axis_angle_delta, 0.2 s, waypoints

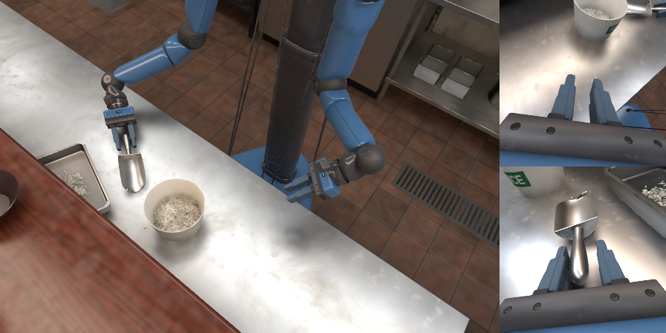R 508 -265 20, 52 75 -40, 82 -57 1, 40. L 389 290 159, 56 -56 -61, -71 -71 0, 24. Camera 896 478 1037, -47 -31 -83, -61 79 6

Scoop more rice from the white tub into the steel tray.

left position: 0.0 0.0 0.0
